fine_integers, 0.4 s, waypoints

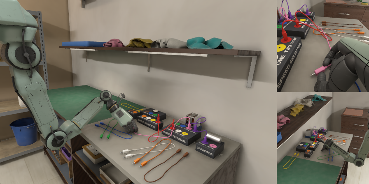R 580 -115 -2, 51 -11 -86, -21 -98 0, 10, tips 22 35 128, 23 77 130, 8 52 89, -13 48 81. Base. Camera -25 -810 468, 65 72 -25, 75 -66 3
57953,-11467,-179,29568,-3207,8247,1047,2246,3482,12830,2346,7689,12988,835,5189,8915,-1323,4801,8059,0,0,0

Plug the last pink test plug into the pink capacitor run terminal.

57966,-11466,-293,29561,-3195,8244,0,2235,4241,12654,2400,7117,12834,839,5193,8215,-1326,4825,7392,-26,0,1
